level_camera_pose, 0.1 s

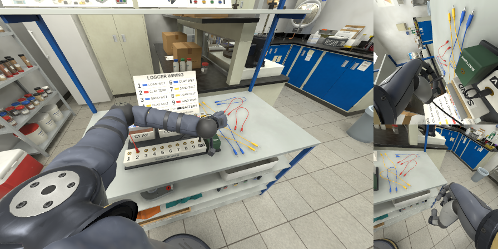R 489 270 146, -30 94 18, 51 0 86, 15, tips 17 26 106, 17 68 108, 6 44 74, -9 40 66, -22 39 60. L 132 418 484, -20 56 81, -97 -1 -24, 0, tips 17 -36 105, 19 -56 108, 6 -45 63, -10 -42 56, -22 -42 51. Base. Head 31 42. Camera 570, 0 67 74, 100 0 0
R622568287470594518551500586015t500500500i500500500m500500500r500500500l500500500 L533604371480556581403499476000t500500500i500500500m500500500r500500500l500500500 B500500500 E500500

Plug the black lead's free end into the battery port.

Rr500501500 L533606372480549585403500477000t503484491i503517489
